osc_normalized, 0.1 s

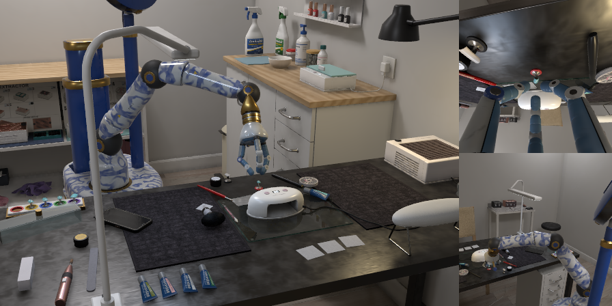R 589 317 806, 55 -19 -81, 66 69 29, 21, tips 0 -19 147, 16 9 146, -16 9 146. Base. Camera 1844 -475 1418, -82 45 -35, 48 88 0

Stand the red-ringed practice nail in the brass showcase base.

[0.006, -0.003, -0.015, 0.000, 0.000, -0.014, 0.70, 0.000, 0.000, 0.000, 0.000, 0.000, 0.000, 0.000, 0.000, 0.000, 0.000, 0.000, 0.000]
